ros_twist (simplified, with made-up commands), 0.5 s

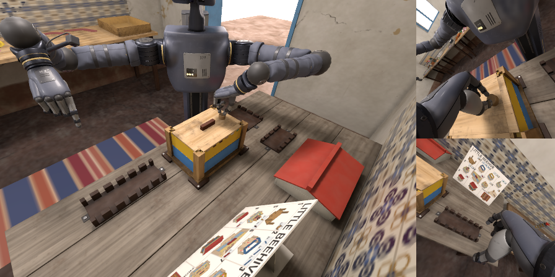R 519 -380 297, -1 0 -100, 82 57 0, 54, tips 15 0 125, 15 94 125, 6 43 74, -10 40 66, -22 39 60. L 355 93 190, 5 -9 -99, 59 80 -5, 1, tips 15 -35 124, 16 -58 126, 6 -44 74, -10 -40 66, -22 -39 60. Base. Camera 1006 -42 635, -73 9 -67, 9 100 4

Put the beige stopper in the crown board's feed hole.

right_twist: {linear: {x: 0.000, y: 0.000, z: 0.000}, angular: {x: 0.00, y: 0.00, z: 0.00}}
right_gripper: {position: 0.053}
right_thumb: {thumb_x: 0.000, thumb_y: 0.000, thumb_z: 0.000}
right_index: {index_x: 0.000, index_y: 0.000, index_z: 0.000}
right_middle: {middle_x: 0.000, middle_y: 0.000, middle_z: 0.000}
right_ring: {ring_x: 0.000, ring_y: 0.000, ring_z: 0.000}
right_little: {little_x: 0.000, little_y: 0.000, little_z: 0.000}
left_twist: {linear: {x: 0.004, y: 0.000, z: -0.031}, angular: {x: 0.00, y: -0.01, z: 0.00}}
left_gripper: {position: 0.001}
left_thumb: {thumb_x: 0.000, thumb_y: 0.000, thumb_z: 0.000}
left_index: {index_x: 0.000, index_y: 0.000, index_z: 0.000}
left_middle: {middle_x: 0.000, middle_y: 0.000, middle_z: 0.000}
left_ring: {ring_x: 0.000, ring_y: 0.000, ring_z: 0.000}
left_little: {little_x: 0.000, little_y: 0.000, little_z: 0.000}
cmd_vel: {linear: {x: 0.000, y: 0.000}, angular: {z: 0.000}}
